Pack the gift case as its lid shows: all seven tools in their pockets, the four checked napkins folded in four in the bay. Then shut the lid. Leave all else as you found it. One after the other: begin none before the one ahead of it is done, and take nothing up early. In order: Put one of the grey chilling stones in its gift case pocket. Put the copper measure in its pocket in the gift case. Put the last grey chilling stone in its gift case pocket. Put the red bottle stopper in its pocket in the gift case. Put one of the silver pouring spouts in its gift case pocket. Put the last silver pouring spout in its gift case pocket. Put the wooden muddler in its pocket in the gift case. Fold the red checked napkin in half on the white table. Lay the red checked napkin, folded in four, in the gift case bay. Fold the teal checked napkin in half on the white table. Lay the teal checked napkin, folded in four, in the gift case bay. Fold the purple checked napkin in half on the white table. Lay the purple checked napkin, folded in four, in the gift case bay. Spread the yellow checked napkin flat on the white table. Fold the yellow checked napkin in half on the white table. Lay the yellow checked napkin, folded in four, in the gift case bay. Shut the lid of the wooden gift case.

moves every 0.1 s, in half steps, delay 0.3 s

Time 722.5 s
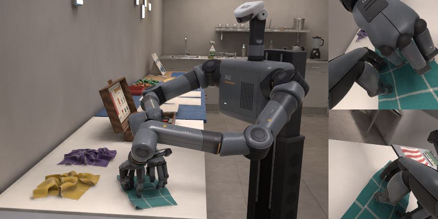C512 R493631569500600500552500415042t517517624i526575625m506577625r487540566e489573675 L475632555500600500552500414051t517487623i527417624m506420624r487460566e573584540

hold
R500494500i500501500 L500492500
R500488500500502500500t500499500i500502500m500501500 L500486500
R500490498500504500500 L498482500500502500500
R498494498500508500500 L498484500500506500500
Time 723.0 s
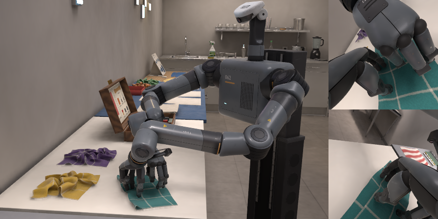C512 R493630569500600500552500415043t517517624i526576625m506577625r487540566e489573675 L475632555500600500552500414050t517487623i527420625m506420624r487460566e573584540

R498498496500510500500 L496490500500508500500
R498500496500510500500t500499500m500501500 L494496501500510500500
R497502494500510500500 L494500503500510500500
R497500494500510500500i500501500 L494500501500510500500t500499500
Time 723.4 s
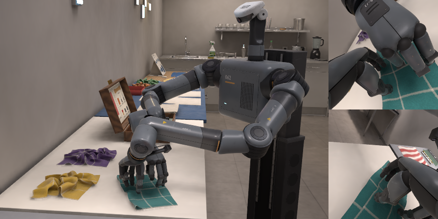C512 R492629569500600500547500412044t517516624i526577625m506577625r487540566e489572676 L475629555500600500549500413050t517487623i527420625m506420624r487460566e572583540

R498500496500510500500 L496500500500510500500i500501500m500501500
R500500496500508500500t500499500 L494498503500510500500
R498500496500508500500 L494498503500510500500
R498500496500510500500i500501500m500501500 L494500501500510500500
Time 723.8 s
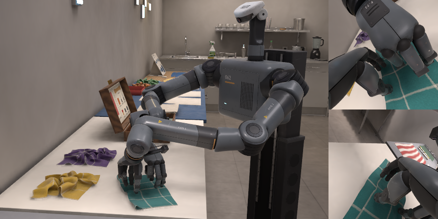C512 R492629568500600500541500409046t517516624i526578625m506578625r487540566e489573676 L474629555500600500542500409050t517486623i527420625m506420624r487460566e569581541

R498504496500510500500 L494502501500510500500
R500508496498508500500 L494506501500510500500
R500514498 L498514500
R500520500500502500500 L500518500
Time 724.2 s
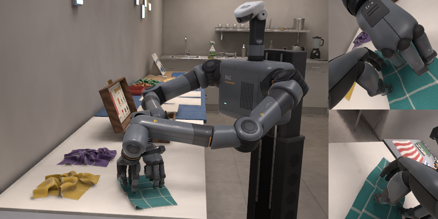C512 R491629567500600501535500406047t517515624i526579625m506579625r487540566e489573676 L472629556500600500536500407049t517486623i526421625m506421624r487460566e566579543

R500518500 L500518500
R500514500 L500514500
hold
L500506500
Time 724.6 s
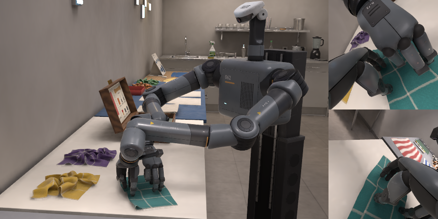C512 R491633567500600500532500405047t517515624i526579625m506579625r487540566e490575676 L472632556500600500532500405049t517486623i526421625m506421624r487460566e563578545

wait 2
Rt500503500i500497500m500497500 Lt500497500i500503500m500503500
Rt500506499m500497499 Lt500495500m500502500
Rt501516497i499493499m500492498r500500498 L500504498t501485498i499507499m500507499r500500498
Rt502526495i499488498m500488497r500500497 Lt502475495i499512498m500511497r500500497
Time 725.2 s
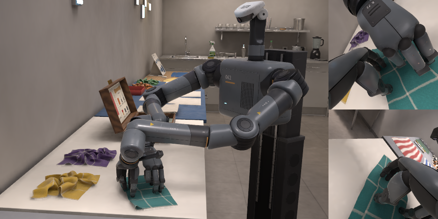C512 R491633567500600500532500405048t517515624i526579625m506579625r487540566e490575676 L472632556500600500532500405049t517486623i526421625m506421624r487460566e563578545

Ri499489498 Lt502476494i499513498m500512497
R500502500t501508498i499494499m500494499r500500497 Lt501488498m500508499r500500497
Rt500498502i500497501m500497501r500500497 Lt500500501i500503500m500503501r500500497
Rt499493503i500500501m500500502r500500497 Lt499506503
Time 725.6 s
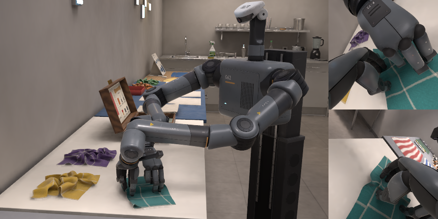C512 R491634567500600500532500405018t518534620i526569623m506569622r487540564e490575676 L472633556500600500532500405021t518468621i526431623m506430623r487460564e563578545

Rt499494502r500500497 Lt499506502i500500501m500500501r500500497
Ri500500501m500500501 Lt499505502m500500501
Rt500497501r500501499 Lt499504502i500499501r500499498
Rt500497501r500501501 Lt500503501r500499500
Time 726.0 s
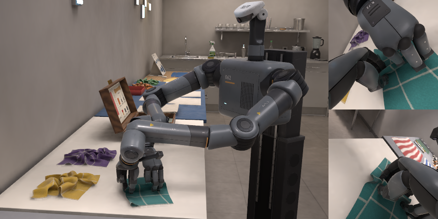C512 R491634567500600500532500405013t518536621i525565624m506565623r487540561e490575676 L472633556500600500533500405011t518463620i525436623m506435623r487460561e563578545

Rt500498501r500501502 Li500500501r500499502
Rt500507499i500496499m500496499 Lt501494498i500504499m500504499
Rt501516495i499492497m500492497 Lt501485495i499508498m500508497r500500501
Rt502522492i499489497m500489496r500501498 Lt502479493i499511497m500511496r500500498
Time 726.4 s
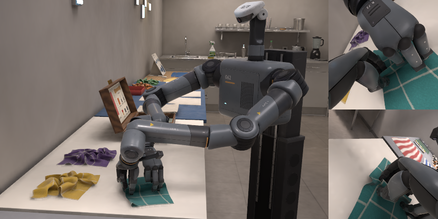C512 R491633567500600500532500405017t517531622i525565624m506565624r487541560e490575676 L472633556500600500533500405016t517468622i525436624m506435624r487459559e563578545

Rt502517493i499491497
Rm500493497r500501497 Lt502487495i499507498m500507498r500499497
Rt502513495i499492498r500501497 Lt502487495i499508498m500507498
Rm500493498 Lt502486494i499509497m500508497r500499498
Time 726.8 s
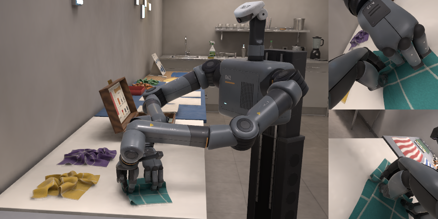C512 R491634567500600500532500405000t518542620i525559623m506558622r487542560e490576676 L472633556500600500533500405000t518458620i525442623m506442622r487459560e563578545

Rt502514495i499491498m500492498 Lt502485494i499510497m500508497
Rm500491497 Lm500509497
Rt502516494i499490497m500491496 Lt502484494
Ri499489497m500490496 Li499511496m500509496
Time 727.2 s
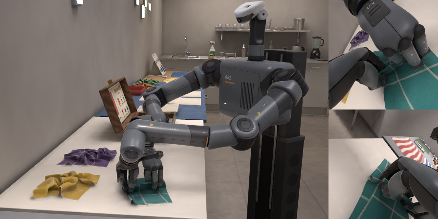C512 R491634567500600500532500405000t517542620i525559623m506558623r486543557e490575676 L472633556500600500533500405000t518458620i525442623m506442623r486457557e563578545

Rt503517493i499489496 Lt502483493m500509496
Lm500510496
R500496500t503518492i499489496m500490495 L500498500i499512496
R500484500 L500484500
R498466500 L500466498t502482492m500510495
R500450500 L500448500
R502440502 L500440502i499512495
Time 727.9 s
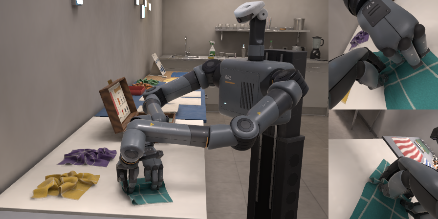C512 R491633567500600500532500405000t517542621i524557624m506557624r486543557e490575676 L472632556500600500533500405000t518458621i524442624m506443624r486457557e563578545

R502438500t503519492 L500438502
R500440500e488468501 L500438498
R498440500m500489495 L500440498
R500438500 L500440500
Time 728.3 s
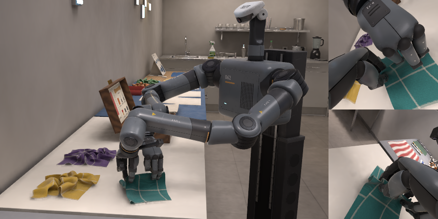C512 R491622567500600500532500405000t517542621i524557624m506557624r486543557e488572677 L472621556500600500533500405000t518459621i524442624m506443623r486457557e564576543

R500438502i499488496 L500440502
R502440502 L500438502
R502440504502496500500 L504438502500498500500e499474486
R503444508502492500500t503520491 L508444501500494500500
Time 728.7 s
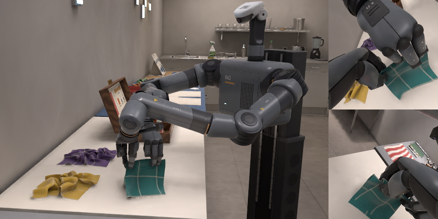C512 R491607567500600500532500405000t517542621i524557624m506557624r486543557e486564677 L472607556500600500533500406000t518459621i524442624m506443624r486457557e564571540

R507452511500486500500 L514452503500486500500
R510464515500482500500 L518464504500482498500
R510472517500480500500 L521472506500480498500
R508476519502478500500i499488495 L521476508500478500500
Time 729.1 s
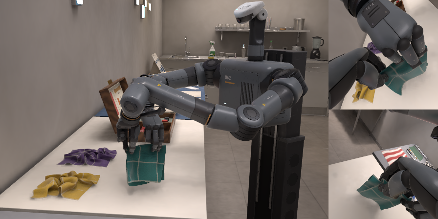C512 R491596568500600500536500407000t516542621i524557624m506557624r486543557e485560677 L473596556500600500536500407000t518459621i524442624m506443624r486457557e564568538

R508480519502478500500 L521480508500478500500
R508480517500480500500 L521480506500480500500
R510480517500480500500 L521480506502480500500
R508478517500478500500 L521478506502480500500
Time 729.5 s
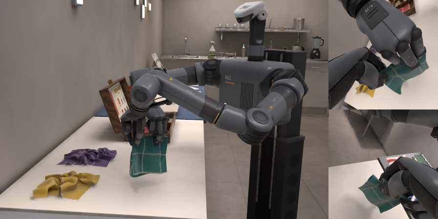C512 R494590572500600500552500414000t516542621i524557624m506557624r486543557e484557677 L478589558500600499552500415000t518459621i524442624m506443624r486457557e571570533

R508480517502478500500m500489495 L521478506500480500500
R508480517502480500500 L521480506500480500500
R508482515500482500500 L519482506500480500500
R507484513500484500500 L515484507500484498500
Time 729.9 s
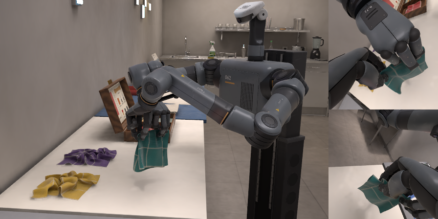C512 R496585576500600500565500424000t516542621i524557624m506557624r486543557e484556678 L482584559500600500564500423000t518459621i524442624m506443624r486457557e577572530

R505488512502488500500 L513490505500488498500
R503492506502494500500 L508494501
L502496500500498500500
R500500500500498498500 L500498500
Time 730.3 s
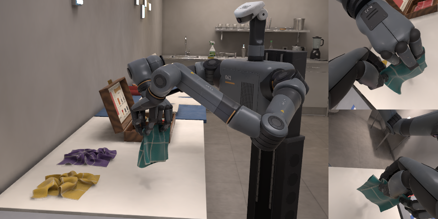C512 R497582578500600500573500431000t516542622i524557624m506556624r486543557e484555678 L485581560500600500573500431000t518459621i524442624m506443624r486457557e580572528

hold
R500500502500500500500
hold
hold
